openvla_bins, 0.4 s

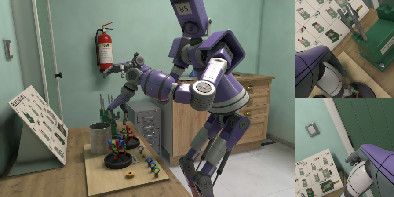R -209 -142 1326, -22 67 -71, -98 -17 14, 96, tips 15 -12 123, 21 106 124, 4 106 125, -13 107 122. L -126 111 981, 16 97 18, 99 -17 4, 12, tips 15 -28 124, 15 -66 126, 6 -44 73, -10 -40 66. Base. Camera 1224, -3 -98 -22

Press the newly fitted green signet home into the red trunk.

128 128 128 128 128 128 255 128 128 128 128 128 128 128 128 128 128 128 128 123 132 130 144 191 141 33 128 128 128 128 128 128 128 128 129 128 128 128 128 128 128
